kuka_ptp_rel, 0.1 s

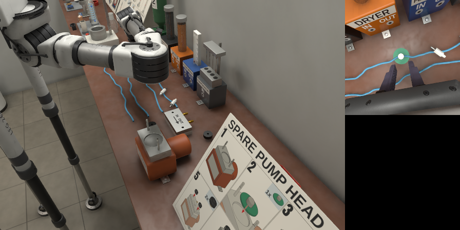R joints 29 89 -95 138 69 -89 -84, 555 221 65, 29 7 -96, 23 -97 0, 29. Torso joints 625. Base. Camera 601 -773 662, 2 75 -66, 100 -7 -5

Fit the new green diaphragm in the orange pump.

PTP_REL {A1 -0.06, A2 -0.44, A3 -0.91, A4 -0.92, A5 -0.94, A6 0.58, A7 -0.65}
